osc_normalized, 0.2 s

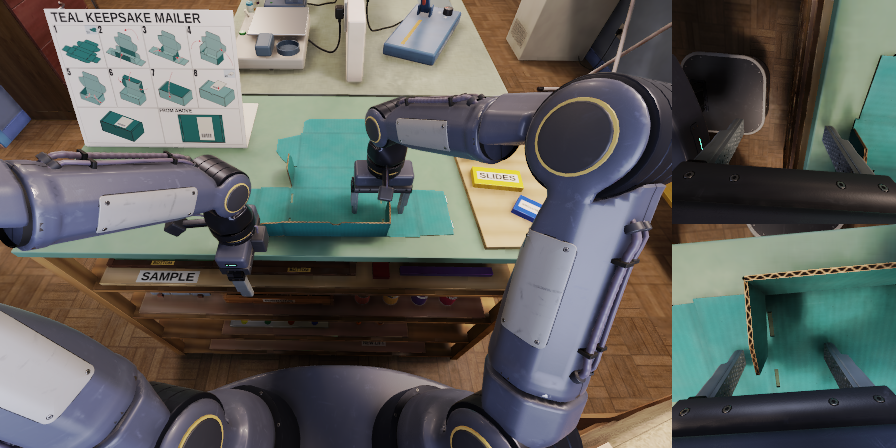R 491 -91 15, 0 0 -100, 0 100 0, 90. L 339 161 25, -1 0 -100, 100 -1 -1, 91. Base. Head 0 54. Camera 44 0 577, 58 0 -81, 0 -100 0

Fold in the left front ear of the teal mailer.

[0.000, 0.000, 0.000, 0.000, 0.000, 0.000, -0.64, 0.170, -0.006, -0.005, 0.000, 0.000, 0.000, -0.65, 0.000, 0.000, 0.000, 0.000, 0.000]
